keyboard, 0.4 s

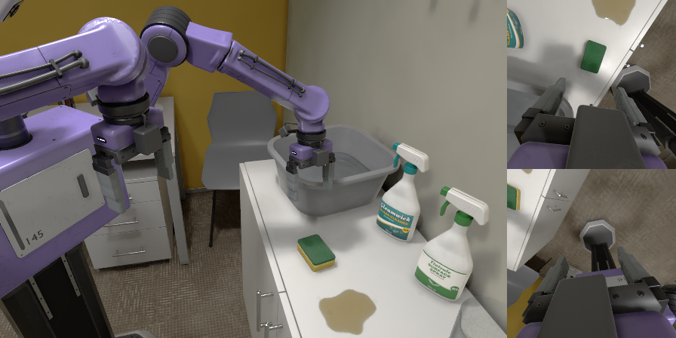R -180 334 466, 0 100 0, -52 0 -85, 94. L 141 522 716, 6 98 -16, -87 -3 -49, 94. Camera 712, 0 54 84, 100 0 0

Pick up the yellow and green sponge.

L> d3 f40 s5 k1 e5 l2
